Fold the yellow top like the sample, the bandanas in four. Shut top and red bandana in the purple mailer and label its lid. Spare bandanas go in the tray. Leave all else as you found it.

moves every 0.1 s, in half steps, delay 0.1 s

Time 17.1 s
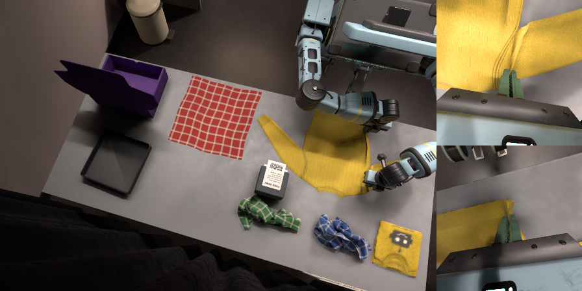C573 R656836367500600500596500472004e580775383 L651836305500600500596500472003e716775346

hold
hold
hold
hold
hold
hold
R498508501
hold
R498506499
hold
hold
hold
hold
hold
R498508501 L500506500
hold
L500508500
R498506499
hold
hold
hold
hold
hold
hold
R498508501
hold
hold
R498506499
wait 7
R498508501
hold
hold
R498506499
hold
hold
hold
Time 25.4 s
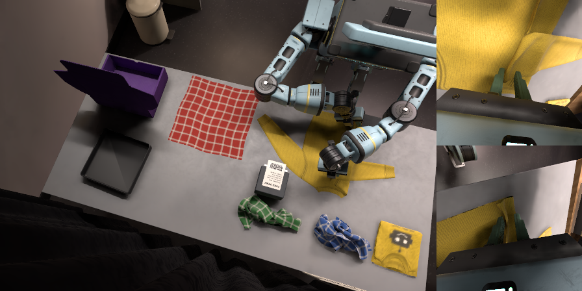C573 R643830371553583485580445477022e539790400 L614830316532594491591467474022e662778361

R471468501505500515500 L499464502502498508503
R470472499505500515500 L505470503502498508500
R470474497505500515504 L513472500501498510500
R467476493505500515500 L517478501501498510500
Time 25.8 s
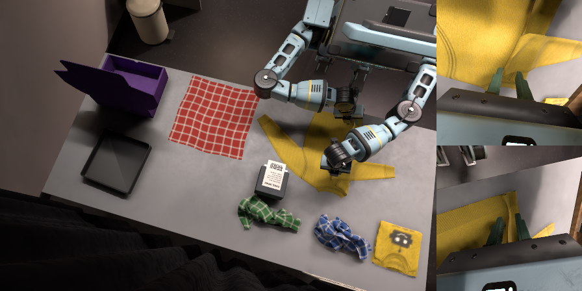C573 R637823372544589487585454475025e538781400 L613823317527596493593472474028e665774359

R470478492503500516500 L521480502502496508500
R477484492504500511500 L519486500502498506500
R482488495502500508500 L516490499501498504503
R488494495 L510496499
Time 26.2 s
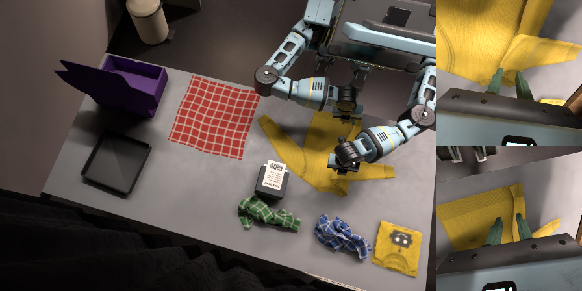C573 R630819370535593490589464474029e538776400 L617818317521598494595478476028e675773354

R498498499501500502500
R500500500
hold
L500500500501500502500
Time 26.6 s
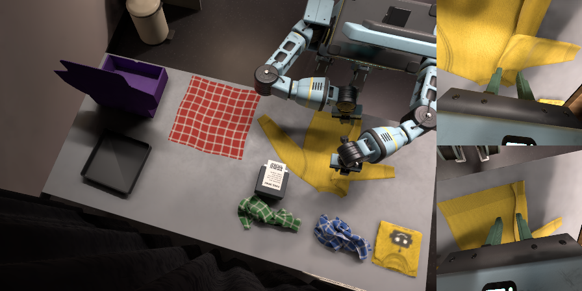C573 R629818370533594491590466474029e538775400 L619818317520598494595479476031e676772353

hold
hold
hold
R482500497501500504500 L515500500
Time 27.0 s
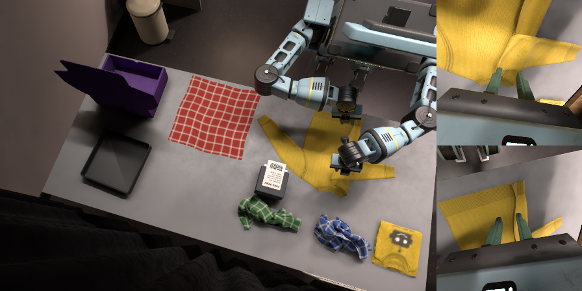C573 R629818370533594491590466474029e538775400 L619818317519598494595480476031e677772353

R460498493502500508503 L535500498501498504500
R438496488504500511500 L557500495502496508500
R421496482504500513503e469486530 L574500496502496508500e594504471
R406498474503500518500e469484530 L589500496503494510500e612504476
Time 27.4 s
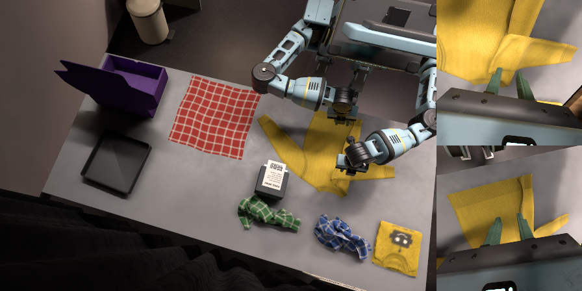C573 R621817369528596492592471473032e535774403 L626818316517598495596483478031e686773349

R400498466505500522500e477486526 L593500497504494511500e614508482
R404498460506500521500e486488517 L593500497504494511500e610512491
R410498452506500521505e496488507 L591500497504494511500e602512498
R417500446505500522500e505488496 L587500498504494511500e600512507
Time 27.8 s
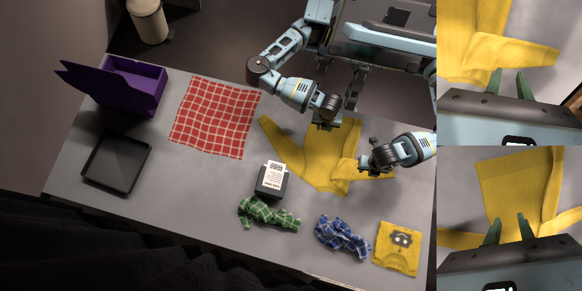C573 R600817362515599496595484472035e530771408 L645818316509600497598491481031e710775346

R422502442505500522500 L584502500504494511500e591512512
R430504434503500516500 L580510501502494508500e584512516
R437510429502500508500 L576522502501492504500
R445516429501500504500 L566536503502492501500
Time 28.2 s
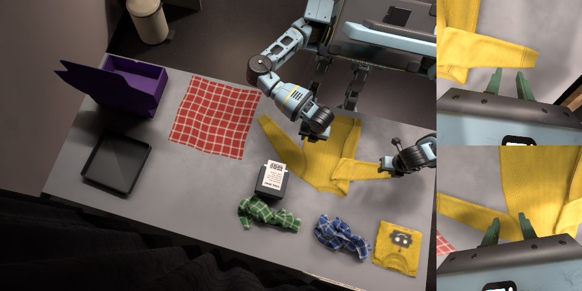C573 R583817349502600499596498472040e531769407 L663819316501600499599499486031e731778348

R454520432 L556544504502494499500
R467520445 L543542504500496500500
R480516460 L528530502
R489508478 L513514502
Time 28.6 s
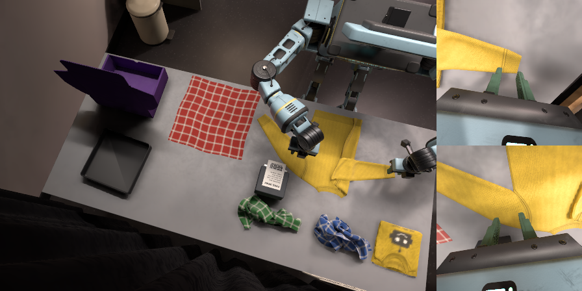C573 R573821336500600501596500472040e536772403 L676827317500600500600500490031e743782352

hold
L500500500
hold
L500502500
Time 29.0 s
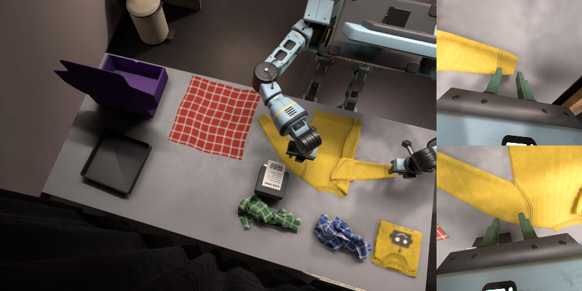C573 R572822333500600500596500472040e537772402 L677829317500600500600500490031e745783353

L497510505
L492518509502498499500
L491522511
L492522509
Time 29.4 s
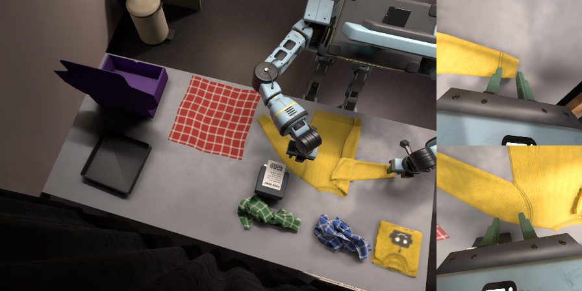C573 R572822333500600500596500472040e537772402 L676832318500600501600500491031e744784353

L495514506
hold
hold
L500500500
L500504500
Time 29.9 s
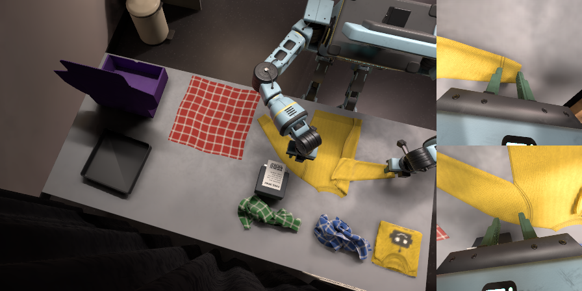C573 R572822333500600500596500472040e537772402 L676834319501600501600500491031e744786353

L500508500
L500510500
L500510500
L500510500500500500497
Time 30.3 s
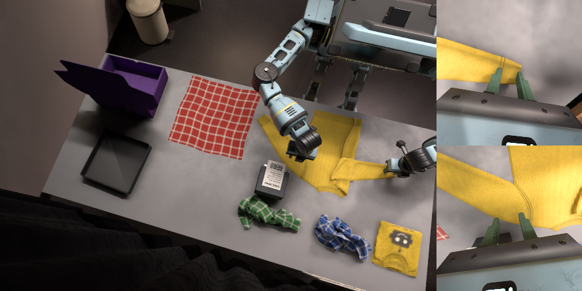C573 R572822333500600500596500472040e537772402 L675836319500600501600500491031e744786353

L500508500500500500509
L501508502
hold
hold
L500508500500500500493
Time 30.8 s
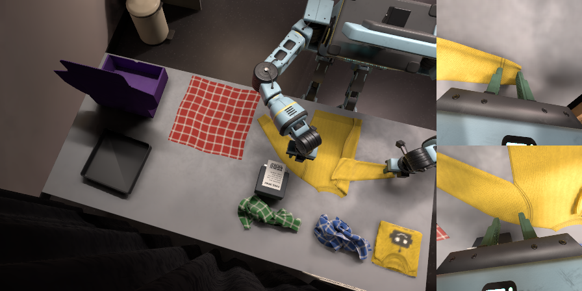C573 R572822333500600500596500472040e537772402 L675836319500600500600500491030e744787353

L498506501
L494506502502500499491
L490508503
L490508503500500500495
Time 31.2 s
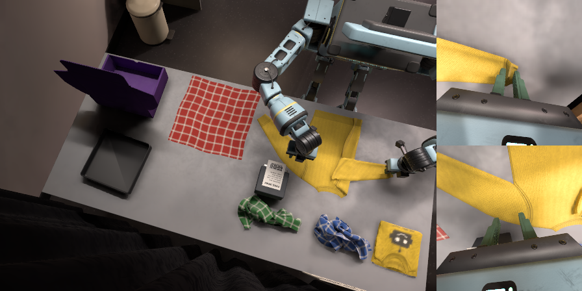C573 R572822333500600500596500472040e537772402 L675836319501600500600499491016e743787352

L492506502
L494506500501500502495
L494508500502500501495
L494506502
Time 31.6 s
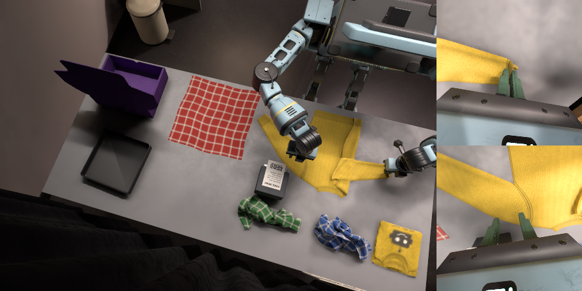C573 R572822333500600500596500472040e537772402 L673836320500600500600500491005e742787352

L496506501500500500500
hold
hold
hold
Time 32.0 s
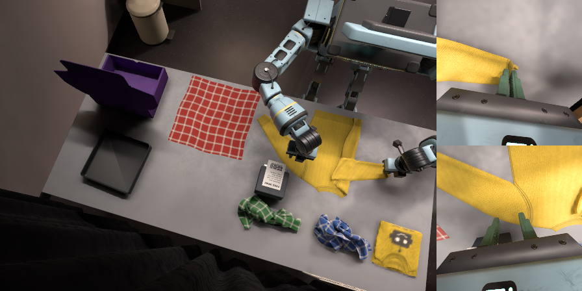C573 R572822333500600500596500472040e537772402 L672836320500600500600500491005e742787352

L499498502500502500500
L495486506500506500500
L490470509500512500500
L487456512500516500500
L482446518500520500500
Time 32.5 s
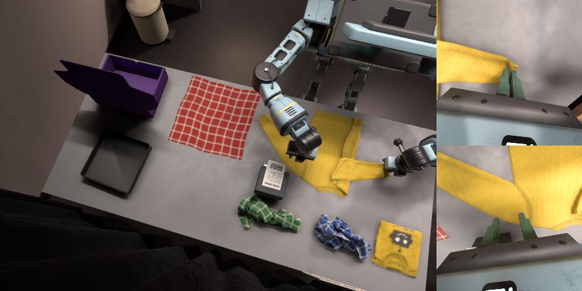C573 R572822333500600500596500472040e537772402 L671833321500600500599500487005e741786351

L476442524500524500500
L471440530502528499500
L467440535502532499500e477468492
L466448540500534500500e475462493
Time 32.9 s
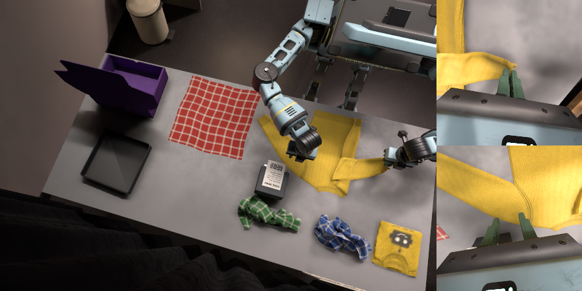C573 R572822333500600500596500472040e537772402 L666821326500600500595500470005e737781350

L465456542500534500500e475454495
L467466542500532500500e478464496
L466470540500532500500
L467478537500534500500
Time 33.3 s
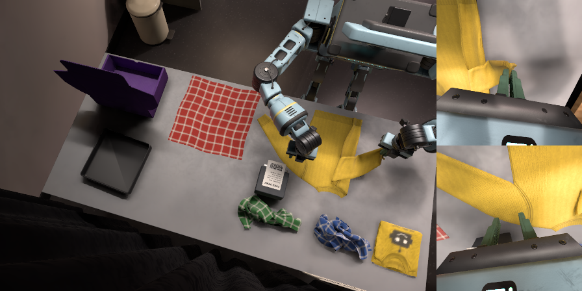C573 R572822333500600500596500472040e537772402 L659811334500600500585500447005e732772349

Re500500500 L467482537500534500500e474478496
Re500498500 L467488537502532499500e477470499
L469496537502532499500e474480496
L469508537501534502500e476496497
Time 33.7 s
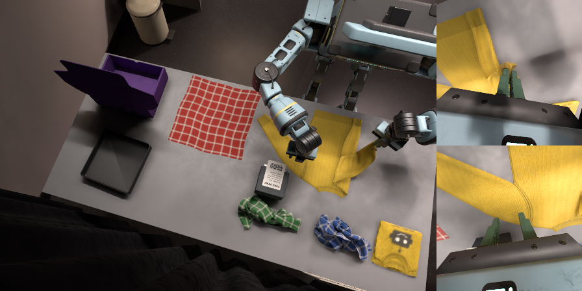C573 R572822333500600500596500472040e537772402 L652807342501600500569499428005e726768348

L471518536501534502500
L471526536500534500500
L471532536500532500500
L471536536500532500500
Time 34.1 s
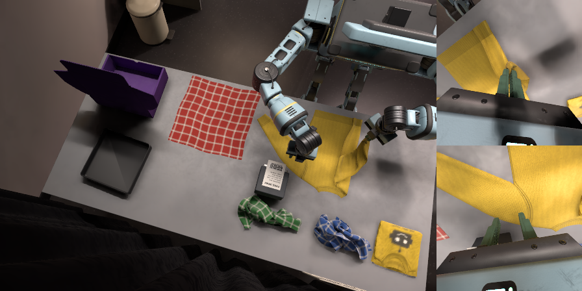C573 R572822333500600500596500472040e537772402 L645810350501600500549500413005e720768347

L471538534501534502500
L471542534501534502500
L471544534500532500500
L471546534500532500500
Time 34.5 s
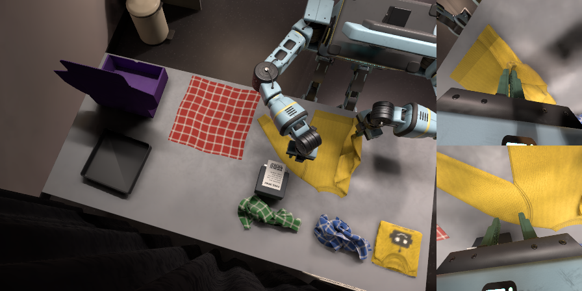C573 R572822333500600500596500472040e537772402 L639819358500600500525500403005e714773346

L470548532500532500500
L475546528500528500500
L480540523500522500500e477516501
L484532517501516502500
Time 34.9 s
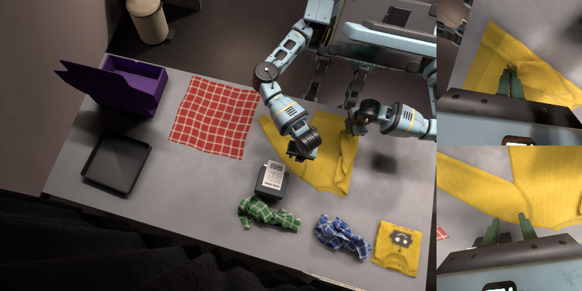C573 R572822333500600500596500472040e537772402 L633829365501600500502500400005e706779346

L489522512501512502500
L494512506
L498504501500502500500
L500500500
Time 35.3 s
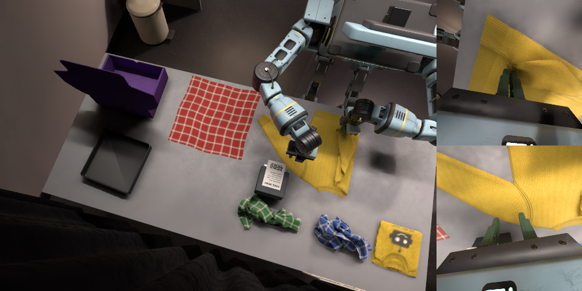C573 R572822333500600500596500472040e537772402 L630834367500600500493500400005e704781346

hold
L500500500500500500513
L499498502
L500494506500500500518
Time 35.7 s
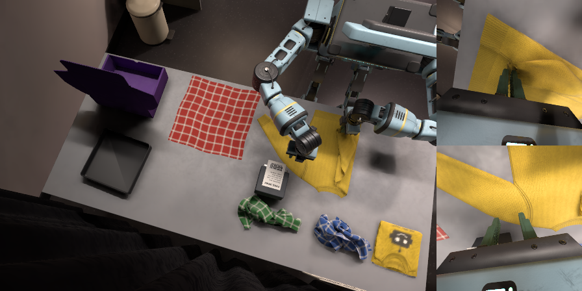C573 R572822333500600500596500472040e537772402 L630834367500600500493500400013e704781346

L499482509500494500500
L497472511500488500504
L497464511500486500500
L499464509500488500500
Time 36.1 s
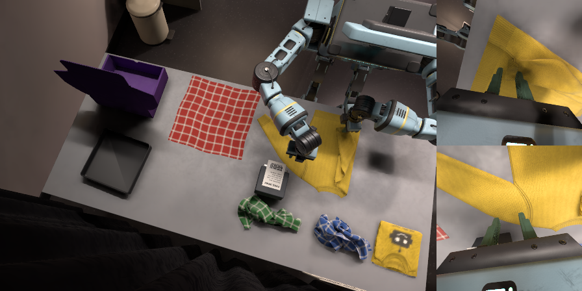C573 R572822333500600500596500472040e537772402 L630829369500600500499500400028e703779346

L497478505
hold
L500500500
hold
L500500500500498500500
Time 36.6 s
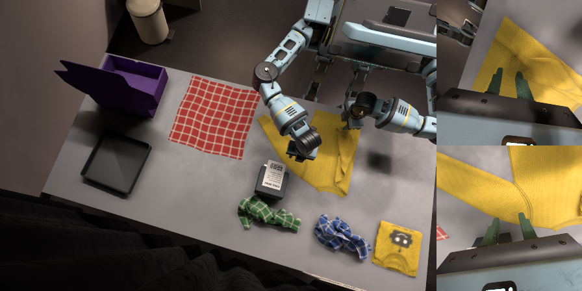C573 R572822333500600500596500472040e537772402 L629825370500600500503500400028e702777346

L498498501500494500500
R500502500 L495494504500490500500
R500504500 L490490507500486500500
R500504500 L486490508500480500500
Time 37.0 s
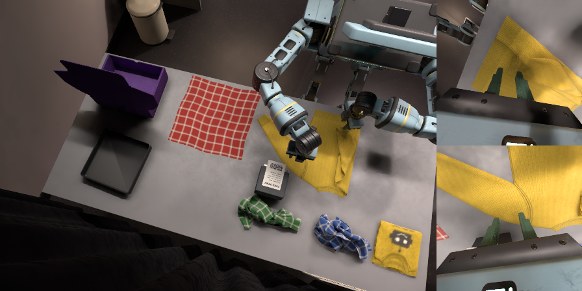C573 R572822333500600500596500472040e537772402 L629825371500600500507500400028e701777346

R498506499 L482490510500474500500
R498508499 L480488510500470500500
R498508499 L478490511500466500500e476484505
R498506499 L477492513500466500500
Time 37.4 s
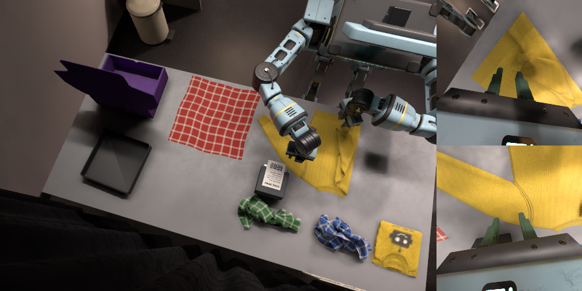C573 R571823333500600500596500472040e537773402 L625822373500600500525500403028e697775347

R498508499 L477496513502466499500
R498508501 L476498511502466499500
R498510501 L476498511500466500500
R499508498 L476500511500468500500
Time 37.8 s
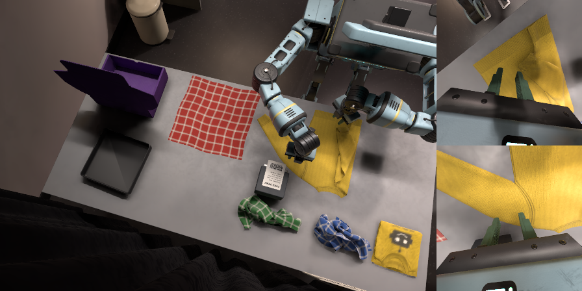C573 R571825333500600500596500472040e537773402 L620821375500600501549500413028e691773348

R499508498 L476502511500468500500
R499510498 L474504512500466500500
R498512501 L474508512500466500500
R498510501 L474512512500466500500
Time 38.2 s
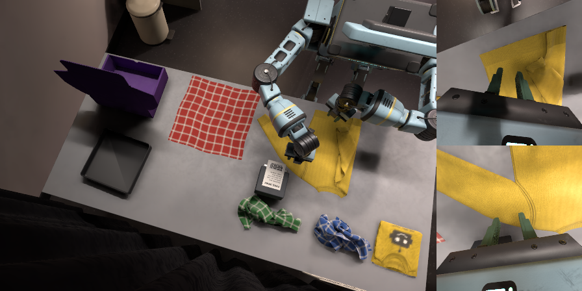C573 R571827332500600500596500472040e537774402 L615822378500600500569500428028e686772350

R498510499 L474518512500466500500
R498512499 L474522512500466500500e474500510
R498512499 L474524512500468500500e474502510
R498512499 L476526509500470500500
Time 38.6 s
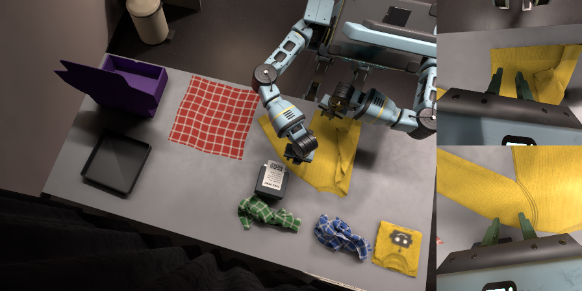C573 R570829332500600500596500472040e536776402 L609825380500600500585500448028e680773352

R498512501 L480526508500472500500
R499508498 L481522508498476501500
R500506500 L485516507500482500500
R500504500 L490512503500488500500
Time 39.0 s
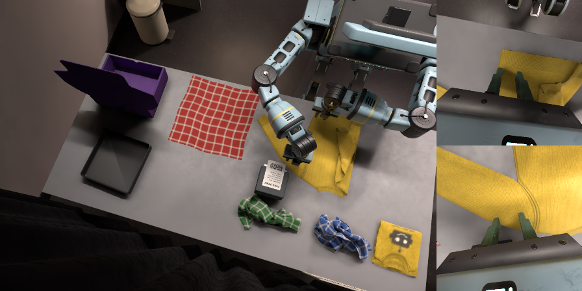C573 R570832332500600500596500472040e536777402 L605831382500600500594500467028e675775353

L496506501
L498502501
hold
hold
R500502500
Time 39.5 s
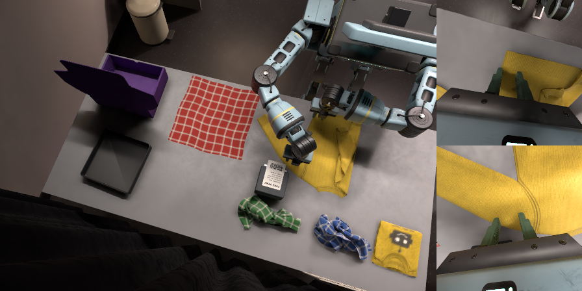C573 R570832332500600500596500472040e536777402 L603832383500600500596500472028e674776354

R500508500 L500506500
R500514500 L500514500
R500518500 L500518500
R500516500 L500516500
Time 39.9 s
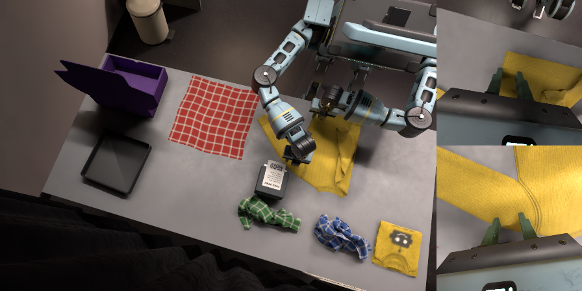C573 R570834332500600500596500472040e536778402 L603834383500600500596500472028e674777354

R500512500 L500512500
R500508500 L500508500
R500508500 L500506500
L500506500
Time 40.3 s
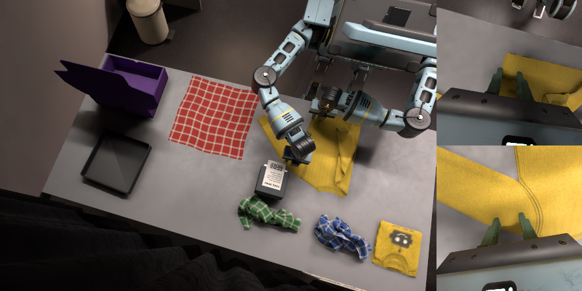C573 R570836332500600500596500472040e536779401 L603836383500600500596500472028e674779354

L500506500
R500508500500500500492 L500506500501498502495
R504508499 L504506499
R508508498500500500490 L506506498502500499493
R510506497500500500492 L506506498
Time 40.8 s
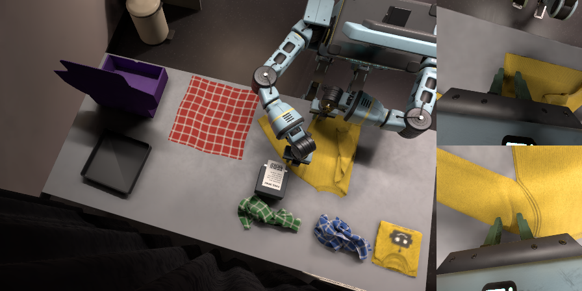C573 R570836332500600499596500472029e536779401 L604836383500600500596500473019e674779354

R510508497500500500490 L506506498500500500496
R508508498 L506506498
R508506498502500499491 L506506498500500500496
R510506497 L505506496
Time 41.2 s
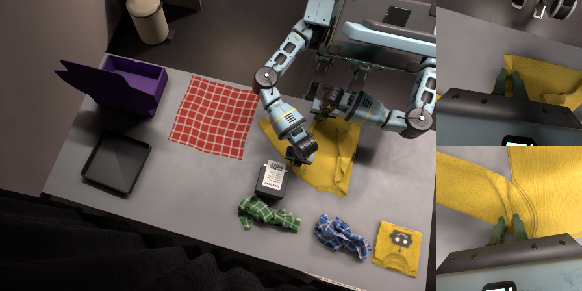C573 R572836332500600499596500472012e537779401 L605836382500600500596500473011e675779353

R510508497500500500495 L505506496500500500495
R508508498500500500495 L508506498500500500495
R506506498 L506506498
hold
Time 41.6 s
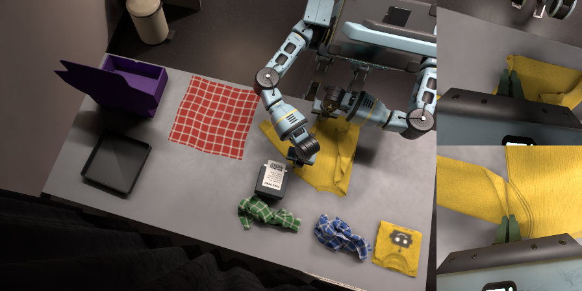C573 R574836331500600500596500472003e539779400 L606836382499600500596501473004e676779353

R502508499
R500508500
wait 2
R502500499 L504504499
R504492499501498502500 L503500497502500501500
R506480498501498504500 L505496496503502503500
R510470497501500504500 L506490498502502506500
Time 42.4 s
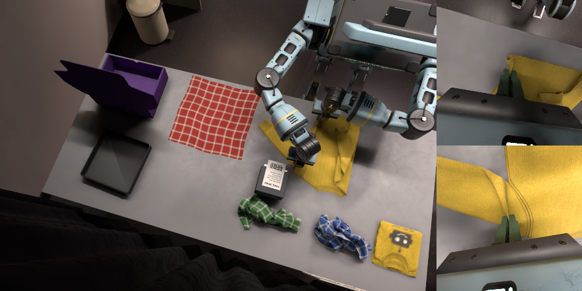C573 R574835331499600500596501472003e539779399 L606836382499600500596501473004e677779352

R515464495501500504500 L506486498502500508500
R519462494502500506500 L508486498503500510500
R525464492502500506500 L510488497503500511500
R531468491502500506500 L510488497505500515500
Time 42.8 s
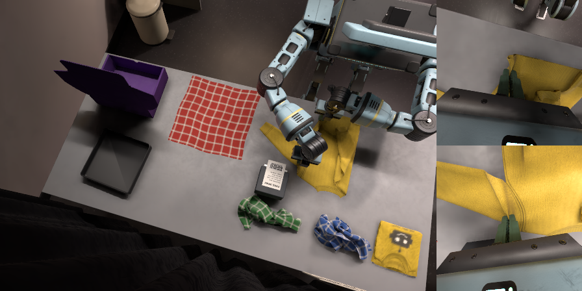C573 R577828330496600501596504473003e542775397 L607834381494600502596507472004e682779351

R536472489502500506500 L508488498505500517500
R542476487502500506500 L508490500505500517500
R544482487502500506500 L510492499507500517500
R543490485502500506500 L510496497507500517500
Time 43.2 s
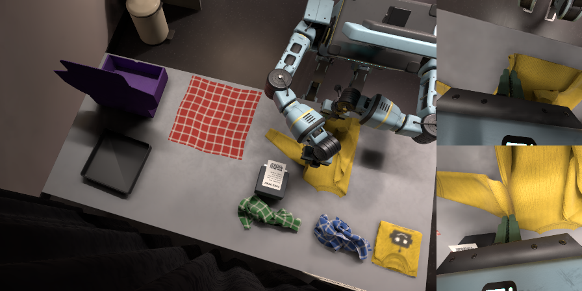C573 R585822328492600502596509473003e550771393 L609831381482598505594519473004e690781348

R544502487502500508500 L510500497506500519500
R544512487502500508500 L511502496506500521500
R542520487502500508500 L511502496507500523500
R540524488502500508500 L510504497507500523500
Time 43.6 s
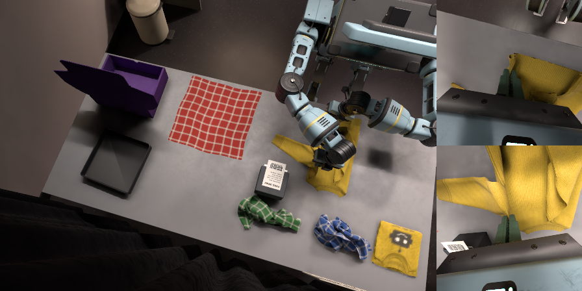C573 R595821325487599504595514473003e561770388 L612831380468594510590533474004e700786346

R535528491502500508500 L510506497506500521500e552522499
R529530493500500508500 L507506496506500521500
R523530493500500506500 L505506496505500517500
R519528494501500504500 L506506498504500513500
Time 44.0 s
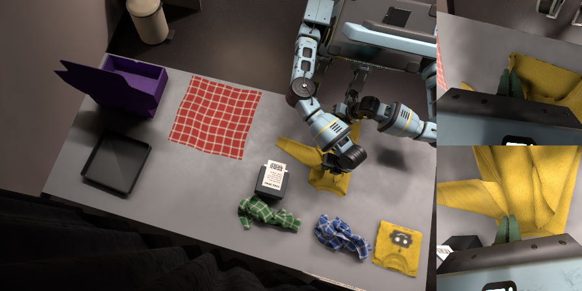C573 R602827323481598506594520473003e571773384 L614832380453587514584549476004e711791346

R511524496 L504506499504500511500
R508518498501500502500 L502504499502500508500
L500502500501500504500
R502502499
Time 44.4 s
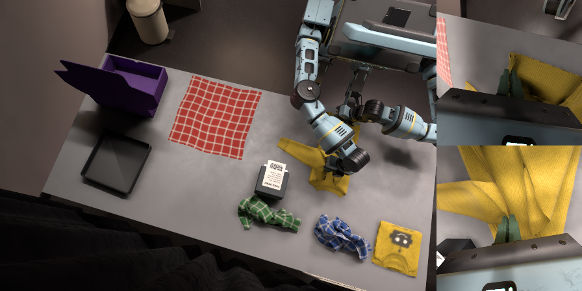C573 R605832322479598507594522473003e576776383 L614833380446583517579556477004e717795347

hold
hold
R508502498 L502500499
R515502495501500502513 L504498499498498501513
R515496495 L510492497
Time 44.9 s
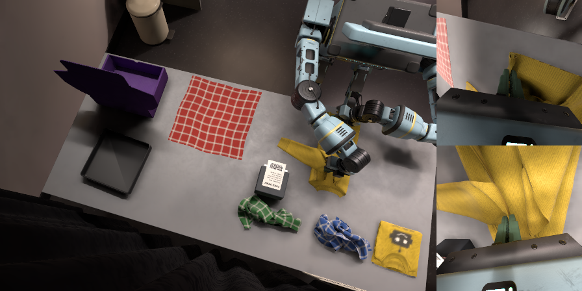C573 R606833321479598506594522473003e577776383 L614833380446582517579557477004e717796347

R511488496498500501517 L515484495499500498516
R510474497498500499500 L521476494498500492500
R508464500499500496503 L522470491496500489504
R504462501499500496500 L526468488496500487500
